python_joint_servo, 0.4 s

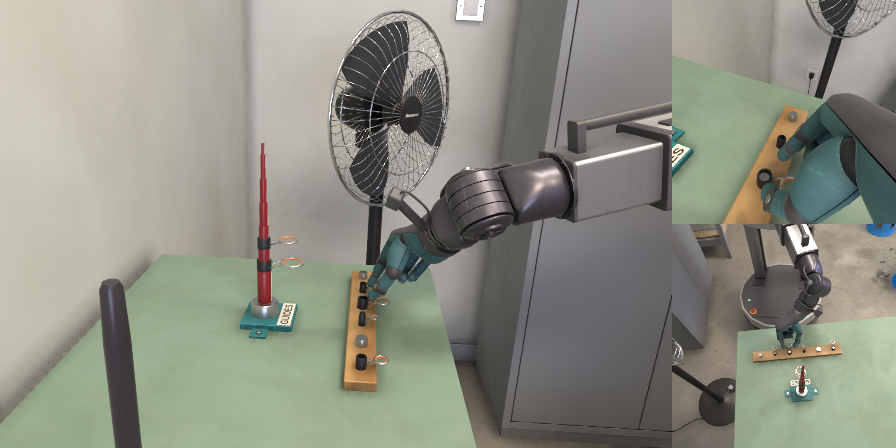R joints -26 78 95 -47 -67 129, 691 165 52, 49 12 -86, 22 -98 0, 11, tips 15 27 122, 15 69 123, 6 36 86, -8 31 78, -18 32 70. Torso joints 577. Camera 561 912 404, 24 -92 -32, -96 -26 3
arm.servo_j([-0.452, 1.361, 0.095, -0.825, -1.163, 2.249])
arm.gripper.move(0.011)
arm.move_thumb(0.015, 0.027, 0.122)
arm.move_index(0.015, 0.069, 0.123)
arm.move_middle(0.006, 0.036, 0.086)
arm.move_ring(-0.008, 0.031, 0.078)
arm.move_little(-0.018, 0.032, 0.070)
torso.move(0.577)

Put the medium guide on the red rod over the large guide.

arm.servo_j([-0.453, 1.339, 0.109, -0.833, -1.158, 2.277])
arm.gripper.move(0.004)
arm.move_thumb(0.015, 0.030, 0.122)
arm.move_index(0.015, 0.063, 0.122)
arm.move_middle(0.007, 0.036, 0.086)
arm.move_ring(-0.008, 0.031, 0.077)
